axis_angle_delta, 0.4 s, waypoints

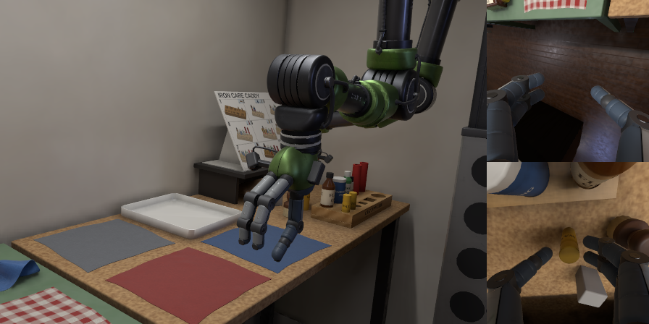R 448 -245 877, 0 0 -100, -1 100 0, 40, tips 0 -29 145, 12 28 147, -12 28 147. L 94 553 1002, 2 52 -86, -3 -86 -52, 60, tips 0 39 145, 12 -38 146, -12 -38 146. Base. Camera -210 1039 1226, 58 -79 -19, -80 -60 6

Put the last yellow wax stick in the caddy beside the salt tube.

right position: 0.0 0.0 0.0; rotation: 0.85 0.52 -0.10 0.1; gripper: 2.7; thumb: 0.0 0.6 0.0; index: 0.0 -0.7 0.0; middle: 0.0 -0.8 0.0
left position: -0.1 0.0 0.0; gripper: 6.1; thumb: 0.0 -0.1 0.0; index: 0.0 0.0 0.0; middle: 0.0 0.0 0.0
base: 0.0 0.0 0.0
